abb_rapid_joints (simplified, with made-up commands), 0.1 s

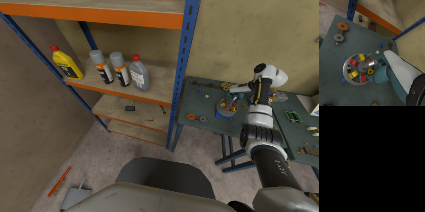R joints 52 24 62 45 -102 -62, 577 -366 88, -9 -10 -99, 51 85 -13, 12, tips 14 27 125, 15 66 126, 6 43 74, -10 40 66, -21 40 60. Torso joints 360. Base. Head 9 51. Camera 81 7 604, 60 10 -79, 15 -99 -1
MoveAbsJ [51.9,23.8,61.6,44.8,-102.2,-61.5], v10, fine, tool0;
g_MoveTo 12.2;
Set_thumb [14.5,27.3,125.0];
Set_index [14.9,65.9,125.6];
Set_middle [6.3,43.2,74.1];
Set_ring [-9.8,40.5,65.8];
Set_little [-21.2,39.6,59.6];
Set_torso [360.0];
Set_base [0.0,0.0,0.0];
Set_head [8.8,50.7];

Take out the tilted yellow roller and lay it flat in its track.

MoveAbsJ [52.0,23.8,61.3,44.8,-102.2,-61.6], v20, fine, tool0;
g_MoveTo 0.0;
Set_thumb [14.5,34.2,124.9];
Set_index [15.9,60.0,125.6];
Set_middle [6.1,44.0,73.5];
Set_ring [-9.8,40.5,65.7];
Set_little [-21.8,39.4,59.0];
